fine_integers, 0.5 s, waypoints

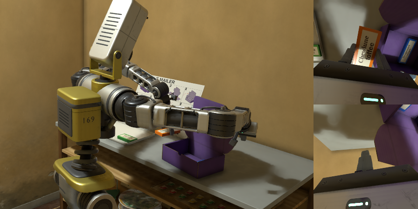R 558 -244 176, 60 44 -67, -59 81 0, 0. L 431 116 114, 26 2 -97, 6 -100 0, 55. Base. Camera -667 -1367 768, 55 79 -28, 83 -56 5
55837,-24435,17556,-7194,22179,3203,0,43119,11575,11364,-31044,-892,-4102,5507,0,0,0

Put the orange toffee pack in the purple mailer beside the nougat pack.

55828,-24433,17582,-7196,22171,3214,48,44256,-283,10268,-31077,-910,-4155,4551,-2,15,4
